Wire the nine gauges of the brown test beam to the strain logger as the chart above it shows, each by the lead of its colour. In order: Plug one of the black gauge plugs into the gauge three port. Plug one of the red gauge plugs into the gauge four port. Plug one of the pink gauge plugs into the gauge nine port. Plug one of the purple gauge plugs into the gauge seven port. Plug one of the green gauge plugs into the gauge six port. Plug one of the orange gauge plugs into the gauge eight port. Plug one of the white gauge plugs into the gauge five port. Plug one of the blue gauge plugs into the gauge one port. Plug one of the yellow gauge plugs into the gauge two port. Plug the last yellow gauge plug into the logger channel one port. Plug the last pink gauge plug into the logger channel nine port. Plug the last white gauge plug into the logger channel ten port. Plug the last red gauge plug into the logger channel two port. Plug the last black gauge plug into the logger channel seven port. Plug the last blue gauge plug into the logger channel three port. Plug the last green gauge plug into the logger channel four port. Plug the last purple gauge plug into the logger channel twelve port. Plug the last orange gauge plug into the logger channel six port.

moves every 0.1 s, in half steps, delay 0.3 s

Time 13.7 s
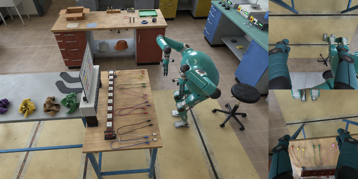C545 R578776597500600501501501400126t500425646i512574647m488574647e570728670 L597763511500600500500500600126t500575645i512426647m488426647e654740477

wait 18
Rt500501500i500499500m500499500 Lt500499500i500501500m500501500
Rt500509500i500491500m500491500 Lt500491500i500509500m500509500
R500498500t500512500i500488500m500488500 L500498500t500488500i500512500m500512500
Rt500511500i500489500m500489500 Lt500489500i500511500m500511500
Rt500508499i500490499m500490499 Lt500492500i500511500m500511500
Rt500507500i500489500m500489500 Lt500493500i500511500m500511500
Rt500506500i500489500m500489500 Lt500494500i500511500m500511500
Rt500506500i500488500m500488500 Lt500494500i500511500m500511500
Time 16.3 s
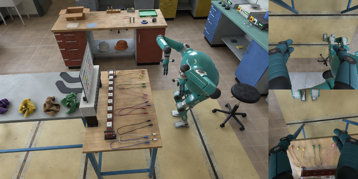C545 R578776597501600501501501400107t500437646i512561647m488561647e570728670 L597762511500600500500500600107t500563646i512438647m488438647e654740477

Rt500507500i500489497m500489497 Lt500494500i500511497m500511497
Rt500508499i500489492m500489492 Lt500493500i500511493m500511493
Rt500508500i500488486m500488486 Lt500492499i500512487m500512487
Rt500509498i500488487m500488487 Lt500491497i500512486m500512486
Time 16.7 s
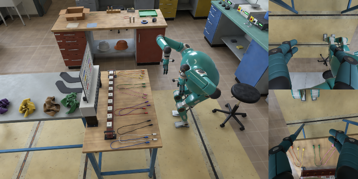C545 R578776597500600501501501400086t500445646i512548647m488548647e570728670 L597762511500600500500500600087t500555646i512451647m488451647e654740477

R500496500t500509494i500489491m500489491e496506497 L500496500t500491494i500511490m500511490e504494501
R502482500t500509490i500489496m500489496e491514493 L502482500t500491491i500511495m500511495e504482501
R502466500t500510487i500491499m500491499e489508489 L502466500500500502500t500489488i500510499m500510499e504468501
R500454500500500502500t500511489e495494489 L500454500t500489489i500505500m500505500e502458500
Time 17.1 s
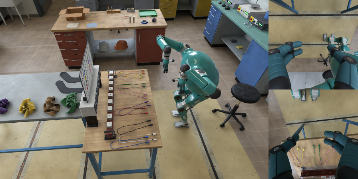C545 R578775597500600501501501400060t500455645i512532633m488532633e570729670 L597762511500600500500500600061t500546644i512468633m488468633e654739477

R500444500t500509493i500495500m500495500e500484488 L502446500t500491493i500505500m500505500e498454502
R502450500t500507498e502480488 L502450500500500500500t500493497e498456502
R500456500t500506500e505476493 L500456500t500494499e502458500
R500464500t500505500e505476495 L500462500t500495500e502462500
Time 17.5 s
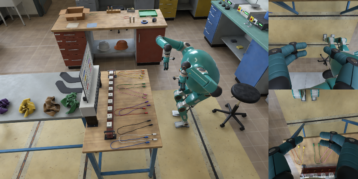C545 R578767597500600501501501400037t500468631i512522631m488522631e569728667 L597754511499600500500500600038t500532631i512477631m488477631e654731477

R500466500e505478495 L500466500t500496500e502464500
R500470500t500505499i500497499m500497499e505482495 L500470500t500495499i500502499m500502499e500468498
R500478500t500503500i500501500m500501500e506486497 L498476500t500497500i500501500m500501500e502466498
R498492500500500498500t500502499i500498499m500498499e504500497 L496490499500500498500t500497499i500503499m500503499e504472499
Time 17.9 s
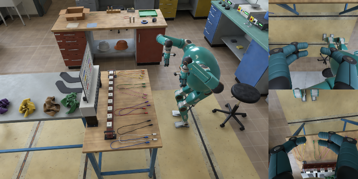C545 R578757597499600501501501400027t500475630i512520631m488520631e570723666 L598744511499600500500500600028t500525630i512480630m488480630e655722478

R498504500t500501500i500501500m500501500e499512496 Lt500499500i500499500m500499500e500488500
R498504500i500501500m500501500 L498502500
hold
hold
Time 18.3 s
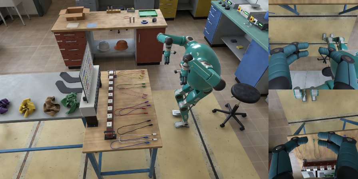C545 R578753597501600501501501400023t500479629i512519630m488519630e570722665 L597740511500600500500500600022t500521629i512482630m488482630e655716477

hold
B505498501
B515493503
B528487505
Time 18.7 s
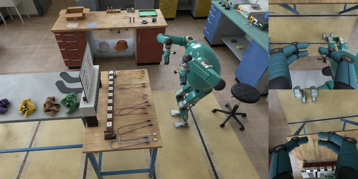C545 R578753597500600501501501400024t500479629i512520630m488520630e570723665 L597740511500600500500500600024t500521629i512480630m488480630e655717477

B540482506
B549479508
B553477509
B552477509
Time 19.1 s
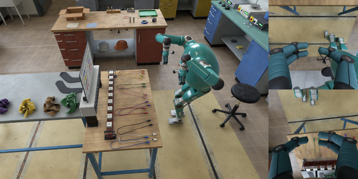C545 R570753599500600501502501400024t500479629i512520630m488520630e558722669 L590740513500600500499500600024t500521629i512480630m488480630e646717482

B548478508
B542481507
B531486506
B518492504
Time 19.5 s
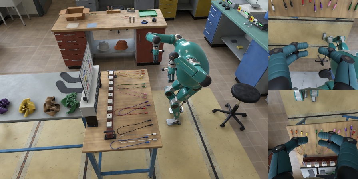C545 R546753607500600501505501400024t500479629i512520630m488520630e534722676 L569740522500600500496500600024t500521629i512480630m488480630e626717491

hold
hold
hold
hold
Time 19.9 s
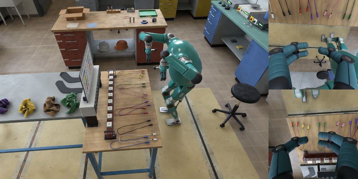C545 R534754611501600501507501400024t500479629i512520630m488520630e523722678 L558740526501600500495500600024t500521629i512480630m488480630e618717495

R496502501
hold
hold
R499508526500508500500e499486538
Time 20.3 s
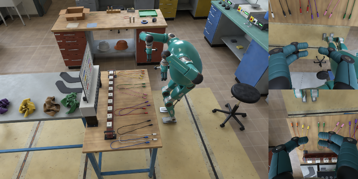C545 R535753610500600501507501400024t500479629i512520630m488520630e524722678 L559740525500600500495500600024t500521629i512480630m488480630e619717495

R492520557500518500500e500472577
R488528589500530500500e508460608
R485534609500540500500e513476627
R484536617498548500500e517506627
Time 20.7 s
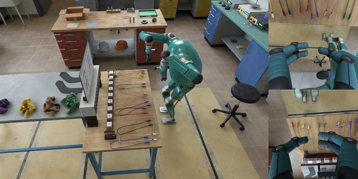C545 R535755614500600501502501400024t500479629i512520630m488520630e524719686 L559740525500600500495500600024t500521629i512480630m488480630e618716495

R486538617498554498500e526518626
R487536613500558498500
R485536611502562498500
R486534605500562500500
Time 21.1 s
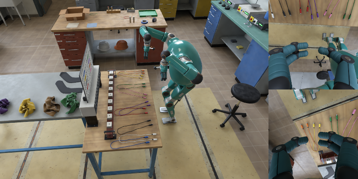C545 R532763638500600500470500405024t500479629i512520630m488520630e528718715 L559740525500600500495500600024t500521629i512480630m488480630e618717495

R487534599500562500500
R487530595500562500500
R488528591500560500500
R489528585500562500500
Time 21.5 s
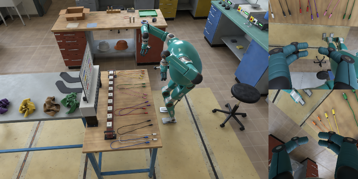C545 R529771662500600499430500429024t500479629i512520630m488520630e540722738 L559740525500600500495500600024t500521629i512480630m488480630e618717495

R491528584502562500500
R489526581500562500500
R490526577500560500500
R490524575500562500500
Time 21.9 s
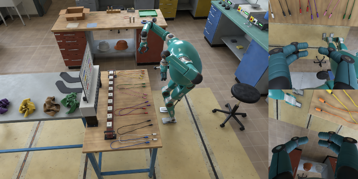C545 R527777682500600499405500470024t500479629i512520630m488520630e555723753 L559740525500600500495500600024t500521629i512480630m488480630e618717495

R490524571500562500500
R490524571500562500500
R491522569500562500500
R493522568500562500500
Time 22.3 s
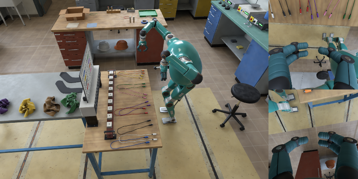C545 R524783699500600499401500517024t500479629i512520630m488520630e568722761 L559740525500600500495500600024t500521629i512480630m488480630e618717495

R493522568502560500500
R491520565502560500500
R492520561500562500500
R494520560500562500500
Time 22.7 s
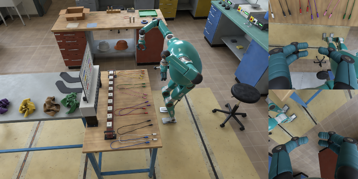C545 R523788714500600499421500561024t500479629i512520630m488520630e578721765 L559740525500600500495500600024t500521629i512480630m488480630e618717495

R494518558500560500500
R494514548500556502500
R495514540500550502500
R496512532500538500500
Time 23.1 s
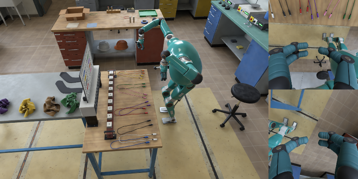C545 R521793728500600500457500591024t500479629i512520630m488520630e584720766 L559740525500600500495500600024t500521629i512480630m488480630e618717495

R497508524500526500500
R498504514502512500500
hold
R500500500500500500500
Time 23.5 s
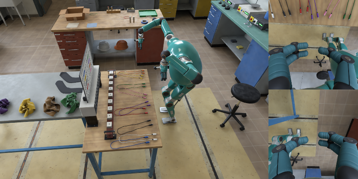C545 R520795736500600500491500600024t500479629i512520630m488520630e586719766 L559740525500600500495500600024t500521629i512480630m488480630e618717495

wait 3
L498502500
L496506501502500498500
L492508501504500499500
L490512501504502499500
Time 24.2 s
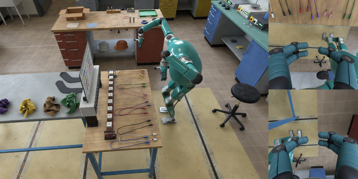C545 R520796737500600500494500600024t500479629i512520630m488520630e586719766 L559740525500600500495500600024t500521629i512480630m488480630e618717495

L488514502506502499500
L483518504506502497500
L480522501506502497500e484508498
L477524503508502497500e484508498
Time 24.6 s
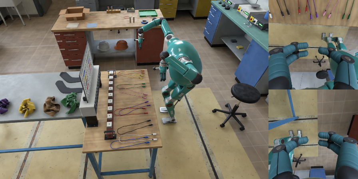C545 R520796737500600500494500600024t500479629i512520630m488520630e586719766 L557742526502600503496497600024t500521629i512480630m488480630e617717495

L475526503510502497500e486506498
L475532503508500497500e486508498
L474534501508500497500e484506500
L472534500508500497500e484504500
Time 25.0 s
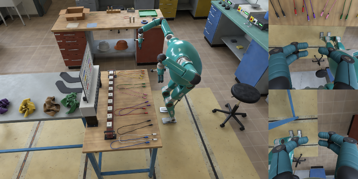C545 R520796737500600500494500600024t500479629i512520630m488520630e586719766 L552747526504599509497491600024t500521629i512480630m488480630e614718495

L470536500508500497500e482502502
L470540496508500497500e482502502
L471544494506498497500e482502502
L471540492506498499500e484500502
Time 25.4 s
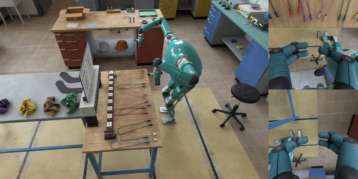C545 R520796737500600500494500600024t500479629i512520630m488520630e586719766 L546755527507598516497484599024t500521629i512480630m488480630e610719495

L472544486504496499500e484500500
L472544482502496498500
L473544478502496500500
L477546475500494500500
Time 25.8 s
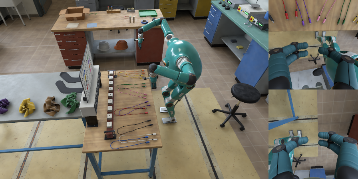C545 R520796737500600500494500600024t500479629i512520630m488520630e586719766 L540764526510597521495479598024t500521629i512480630m488480630e606719495

L480542471498494500500
L482540465498494502500
L485538460496492501500e494494503
L488536454494492501500e492498501
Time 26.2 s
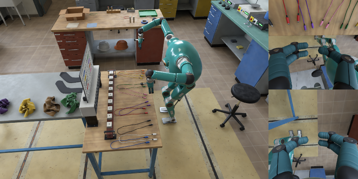C545 R520796737500600500494500600024t500479629i512520630m488520630e586719766 L534774521510597523491478597024t500521629i512480630m488480630e602718496

R500500500 L490534450494492503500e496502499
L495530449492490503500e498504498
L497524445492492503500e502502498
L499524443490492503500e504506497
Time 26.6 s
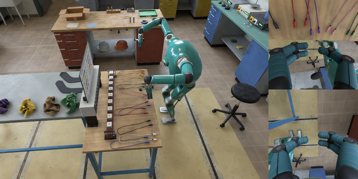C545 R520795737500600500494500600024t500479629i512520630m488520630e586719766 L531781513508597521486481597024t500521629i512480630m488480630e601717497

L501520444490492503500e504508497
L505514444490492503500e509506495
L507510446490492503500e511506495
L509510449490494503500e511508493
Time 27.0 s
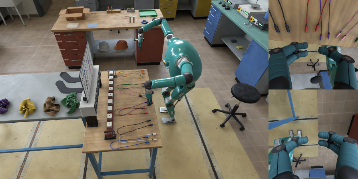C545 R520796737500600500494500600024t500479629i512520630m488520630e586719766 L530788499505599514479487597024t500521629i512480630m488480630e601719496

L510508453492494503500e513512494
L510504457492494503500e515512492
L511502461492496501500e515520490
L508502469494496501500e517558480
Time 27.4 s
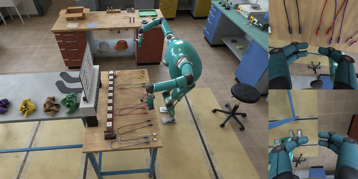C545 R520796737500600500494500600024t500479629i512520630m488520630e586719766 L531790487502600507474494596024t500521629i512480630m488480630e604721495

L507502475496496501500e473412535
L503504480496498501500e461380547
L515494466e476394543
L521490462494490503500
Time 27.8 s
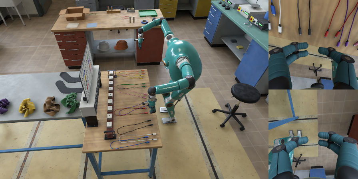C545 R520795737500600500494500600024t500479629i512520630m488520630e586719766 L533791479500600503471497596024t500521629i512480630m488480630e605723494

L513496480
hold
hold
hold
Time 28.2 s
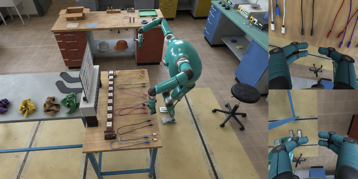C545 R520796737500600500494500600024t500479629i512520630m488520630e586719766 L534790476500600500469500595024t500521629i512480630m488480630e602710500

L500526498
L500558498502502498500
L501582496502504498500e520610458
L501590496e519616466
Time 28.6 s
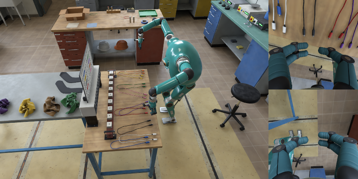C545 R520796737500600500494500600024t500479629i512520630m488520630e586719766 L534791476500600500469500595024t500521629i512480630m488480630e602710500

L496580503
L499564504
L500536502
hold
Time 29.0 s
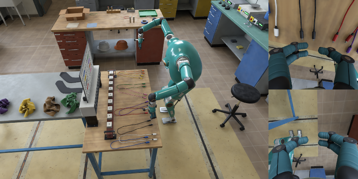C545 R520795737500600500494500600024t500479629i512520630m488520630e586719766 L534809475501600501471499596024t500521629i512480630m488480630e605735492

hold
hold
hold
L488512500
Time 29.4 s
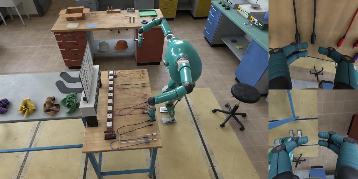C545 R520796737500600500494500600024t500479629i512520630m488520630e586719766 L534815475501600501471500596024t500521629i512480630m488480630e604738491

L476528499500502502500
L478546501
L490554501
L498538502
L498512500
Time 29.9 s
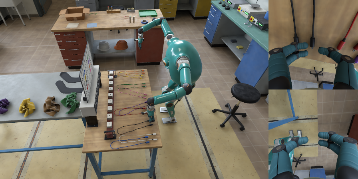C545 R520796737500600500494500600024t500479629i512520630m488520630e586719766 L531820475500600501472499596024t500521629i512480630m488480630e602746491

Li500500501m500500501
Lt500501502i500500502m500500502
hold
hold
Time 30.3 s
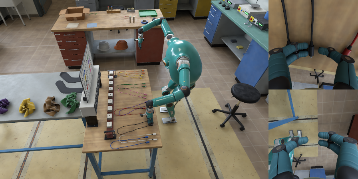C545 R520796737500600500494500600024t500479629i512520630m488520630e586719766 L530825475499600500472500596023t500521628i512480629m488480629e601749492

L500508500i500499502
L500506500m500499502
hold
Lt500496501i500504501m500504501
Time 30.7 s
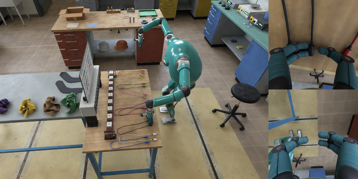C545 R520796737500600500494500600024t500479629i512520630m488520630e586719766 L530825475499600500472500596023t500521629i512481630m488481630e601749492

Lt500495500i500505500m500505500
hold
Lt500496500i500505500m500505500
Li500505500m500505500
Lt500497500
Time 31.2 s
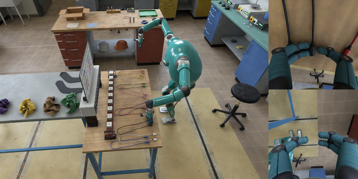C545 R520796737500600500494500600024t500479629i512520630m488520630e586719766 L530825475499600500472500596015t500517629i512484630m488484630e601749492

Lt500501500i500499500m500499500
Lt500494496i500505497m500505497
Lt500487491i500511494m500511494
Lt500482488i500515492m500515492
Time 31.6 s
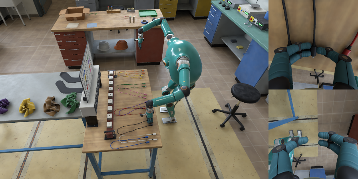C545 R520796737500600500494500600024t500479629i512520630m488520630e586719766 L530825475499600500472500596011t500515629i512487630m488487630e601749492

L502504502t500484489
Lt500483489i500515492m500515492
hold
hold
L500480502
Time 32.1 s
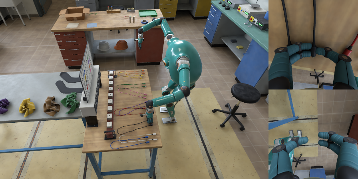C545 R520796737500600500494500600024t500479629i512520630m488520630e586719766 L530825475499600500472500596007t500513627i512489629m488489629e601749492

L494454503
L475422505500504502500
L456402510499508504500
L439402516496512516500
L427412519494514529500
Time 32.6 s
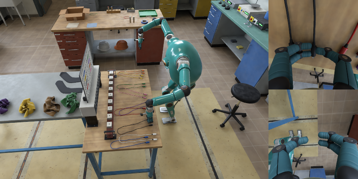C545 R520796737500600500494500600024t500479629i512520630m488520630e586719766 L529818475499600500472499596007t500513628i512489629m488489629e600745491

L418424521493514539500
L410434524492514543500
L406440526494514546500
L402446525496516548500
